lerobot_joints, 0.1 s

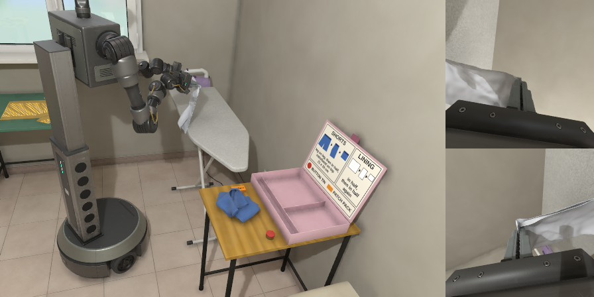R joints 9 9 -32 119 43 -49 -97, 591 -196 343, 96 -2 -27, -27 10 -96, 3. L joints 37 6 -61 95 11 -46 -55, 628 -97 355, 81 -52 -28, 26 -10 96, 2. Torso joints 944. Base. Camera -648 -1543 1049, 64 56 -53, 70 -71 9
{"right_j1.pos": 9.4, "right_j2.pos": 9.5, "right_j3.pos": -32.5, "right_j4.pos": 119.5, "right_j5.pos": 43.1, "right_j6.pos": -49.0, "right_j7.pos": -96.5, "right_grip.pos": 3, "left_j1.pos": 37.4, "left_j2.pos": 6.1, "left_j3.pos": -61.1, "left_j4.pos": 95.4, "left_j5.pos": 11.0, "left_j6.pos": -46.2, "left_j7.pos": -55.0, "left_grip.pos": 2, "t1.pos": 944.1, "forward.pos": 0.0, "left.pos": 0.0, "turn_left.pos": 0.0}

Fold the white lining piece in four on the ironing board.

{"right_j1.pos": 10.2, "right_j2.pos": 8.5, "right_j3.pos": -33.2, "right_j4.pos": 116.3, "right_j5.pos": 42.9, "right_j6.pos": -45.1, "right_j7.pos": -95.9, "right_grip.pos": 5, "left_j1.pos": 37.9, "left_j2.pos": 7.1, "left_j3.pos": -60.4, "left_j4.pos": 93.9, "left_j5.pos": 10.0, "left_j6.pos": -42.4, "left_j7.pos": -54.3, "left_grip.pos": 0, "t1.pos": 944.1, "forward.pos": 0.0, "left.pos": 0.0, "turn_left.pos": 0.0}
